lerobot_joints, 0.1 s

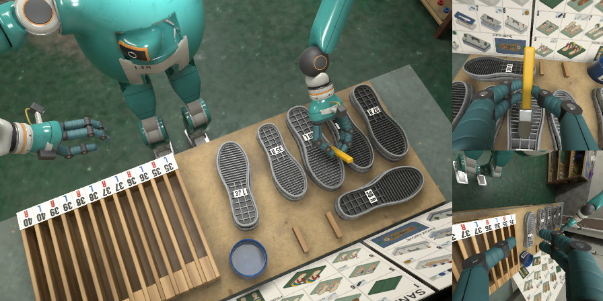R joints 74 95 -42 112 140 -71 -53, 397 -204 307, 1 71 -70, -1 70 71, 36, tips 0 -27 146, 12 26 147, -12 26 147. L joints 112 88 -116 118 -145 39 0, 581 337 156, 77 0 -64, 2 -100 1, 10, tips 0 13 145, 12 -14 146, -12 -14 146. Torso joints 462. Base. Camera 842 -56 1118, -35 13 -93, 38 92 -2
{"right_j1.pos": 74.0, "right_j2.pos": 94.9, "right_j3.pos": -41.7, "right_j4.pos": 112.5, "right_j5.pos": 140.5, "right_j6.pos": -70.6, "right_j7.pos": -53.1, "right_grip.pos": 29, "right_thumb_x.pos": 0.0, "right_thumb_y.pos": -27.3, "right_thumb_z.pos": 145.8, "right_index_x.pos": 11.5, "right_index_y.pos": 26.0, "right_index_z.pos": 146.8, "right_middle_x.pos": -11.5, "right_middle_y.pos": 26.0, "right_middle_z.pos": 146.8, "left_j1.pos": 112.2, "left_j2.pos": 87.7, "left_j3.pos": -116.0, "left_j4.pos": 117.7, "left_j5.pos": -145.2, "left_j6.pos": 39.5, "left_j7.pos": 0.5, "left_grip.pos": 8, "left_thumb_x.pos": 0.0, "left_thumb_y.pos": 12.9, "left_thumb_z.pos": 145.1, "left_index_x.pos": 11.5, "left_index_y.pos": -14.0, "left_index_z.pos": 146.0, "left_middle_x.pos": -11.5, "left_middle_y.pos": -14.2, "left_middle_z.pos": 145.9, "t1.pos": 461.7, "forward.pos": 0.0, "left.pos": 0.0, "turn_left.pos": 0.0}

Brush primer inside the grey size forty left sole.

{"right_j1.pos": 74.0, "right_j2.pos": 94.9, "right_j3.pos": -41.7, "right_j4.pos": 112.5, "right_j5.pos": 140.5, "right_j6.pos": -70.6, "right_j7.pos": -53.1, "right_grip.pos": 28, "right_thumb_x.pos": 0.0, "right_thumb_y.pos": -27.3, "right_thumb_z.pos": 145.8, "right_index_x.pos": 11.5, "right_index_y.pos": 25.7, "right_index_z.pos": 147.0, "right_middle_x.pos": -11.5, "right_middle_y.pos": 25.7, "right_middle_z.pos": 147.0, "left_j1.pos": 110.8, "left_j2.pos": 87.1, "left_j3.pos": -115.7, "left_j4.pos": 117.5, "left_j5.pos": -146.4, "left_j6.pos": 39.2, "left_j7.pos": 1.1, "left_grip.pos": 0, "left_thumb_x.pos": 0.0, "left_thumb_y.pos": -9.6, "left_thumb_z.pos": 133.5, "left_index_x.pos": 11.5, "left_index_y.pos": 6.0, "left_index_z.pos": 137.0, "left_middle_x.pos": -11.5, "left_middle_y.pos": 3.8, "left_middle_z.pos": 138.6, "t1.pos": 461.7, "forward.pos": 0.2, "left.pos": 0.1, "turn_left.pos": 0.0}
